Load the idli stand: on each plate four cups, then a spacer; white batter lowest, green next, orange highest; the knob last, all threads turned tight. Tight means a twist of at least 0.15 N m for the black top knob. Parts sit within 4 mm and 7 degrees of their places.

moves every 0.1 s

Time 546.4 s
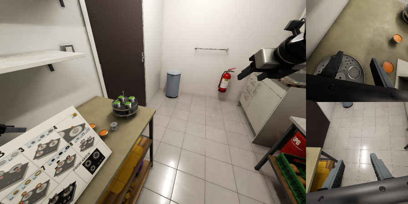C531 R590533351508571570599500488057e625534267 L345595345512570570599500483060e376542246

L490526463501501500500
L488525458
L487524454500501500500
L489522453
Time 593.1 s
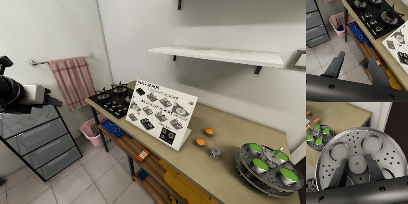C531 R687557253491571570599500513039e620513206 L411553335490571570599500514053e374530241

R499500503500499500500 B500500486
R500499501 B501500471
R501499498500500500500 L501500500 B500500453
L502500500 B500500441
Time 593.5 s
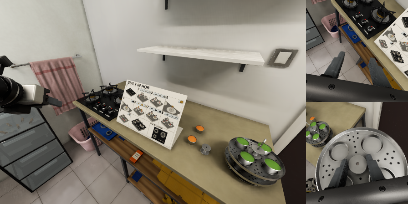C531 R687557253490571570599500514039e621513208 L411553335490571570599500514053e374530237

B499500435
R500500500 B499500436
B500500443
B500500456
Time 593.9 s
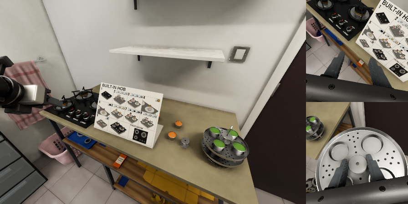C531 R687557253490571570599500514039e621513208 L411553335490571570599500514053e374530239

R499499501 L499500500 B500500472
R499499501
R499499502 L498499499
hold
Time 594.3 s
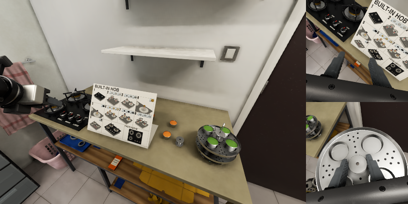C531 R687557254490571570599500514039e621513205 L411553335490571570599500514053e374530240

hold
hold
R494500506500498500500
R486500514500495500500
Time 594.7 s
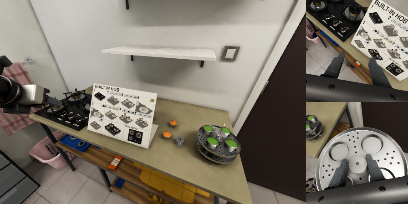C531 R685557256489571570599500516039e620513205 L411553335490571570599500514053e374530240

R478500522500492500500
R472501528500489500500
R466502534500487500500
R462502537500485500500
